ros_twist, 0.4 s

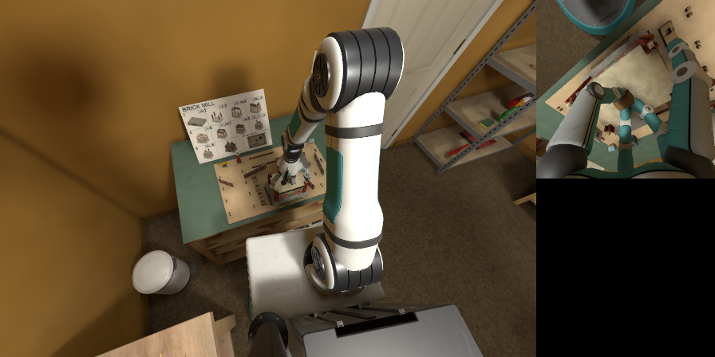R 461 15 133, 0 0 -100, 98 17 0, 15, tips 0 -17 146, 89 -29 145, 9 11 146, -9 12 146, -89 -29 145. Base. Camera 9 176 920, 50 -8 -86, -16 -99 0

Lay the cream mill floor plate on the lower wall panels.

twist: {linear: {x: 0.002, y: 0.001, z: -0.047}, angular: {x: -0.03, y: 0.01, z: 0.00}}
gripper: {position: 0.000}
thumb: {thumb_x: 0.000, thumb_y: 0.000, thumb_z: 0.000}
index: {index_x: 0.000, index_y: 0.000, index_z: 0.000}
middle: {middle_x: 0.000, middle_y: 0.000, middle_z: 0.000}
ring: {ring_x: 0.000, ring_y: 0.000, ring_z: 0.000}
little: {little_x: 0.000, little_y: 0.000, little_z: 0.000}
cmd_vel: {linear: {x: 0.000, y: 0.000}, angular: {z: 0.000}}
